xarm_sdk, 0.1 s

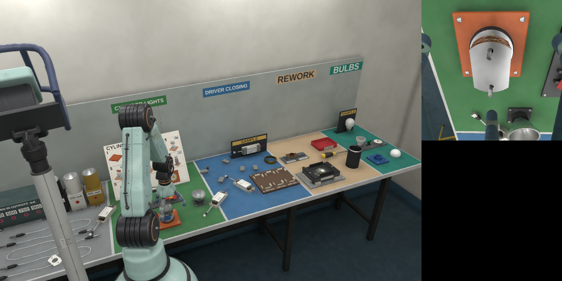R 321 -147 78, -2 4 -100, 86 -51 -3, 142, tips 0 -82 147, 71 41 146, -71 41 147. Base. Camera -834 -16 1082, 83 -26 -49, -33 -94 -5
arm.set_servo_cartesian([321.5, -147.4, 78.0, -178.1, -1.3, 59.5])
arm.set_gripper_position(850)
arm.move_thumb(0.0, -82.0, 146.8)
arm.move_index(70.8, 40.6, 146.4)
arm.move_middle(-70.8, 40.9, 146.8)
base.move(0.0, 0.0, 0.0)

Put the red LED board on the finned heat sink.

arm.set_servo_cartesian([321.5, -147.4, 89.0, -178.1, -1.3, 59.5])
arm.move_thumb(0.0, -82.1, 146.3)
arm.move_index(71.2, 40.9, 146.2)
arm.move_middle(-71.2, 41.2, 146.6)
base.move(-0.1, 0.1, 0.0)
